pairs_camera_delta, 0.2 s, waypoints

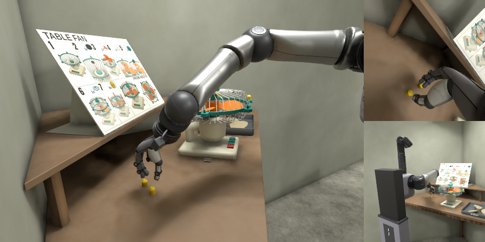R -80 134 573, 6 96 27, -84 -10 54, 25, tips 12 20 104, 20 58 105, 5 58 105, -9 34 55. Base. Camera 1096, -4 -96 -27

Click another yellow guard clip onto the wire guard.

position x=+0 y=+12 z=+4 rotation rx=+0.0 ry=-0.4 rz=+0.1 grip=+1 thumb thumb_x=+1 thumb_y=+0 thumb_z=+0 index index_x=+0 index_y=+0 index_z=+0 middle middle_x=+0 middle_y=+0 middle_z=-1 ring ring_x=+0 ring_y=+0 ring_z=+0 | base forward=+0 left=+0 turn_left=+0.0
